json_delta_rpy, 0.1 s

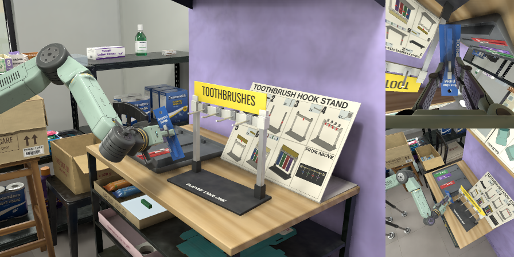R 794 -263 994, 81 55 -19, -57 71 -41, 22. Base. Camera 304 -1253 1350, 49 82 -29, 86 -51 0

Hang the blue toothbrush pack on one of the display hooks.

{"arm": {"position": {"x": -1.8, "y": -8.8, "z": 0.8}, "rotation": {"roll": 3.1, "pitch": 0.7, "yaw": -2.9}, "grip": 0.17}}
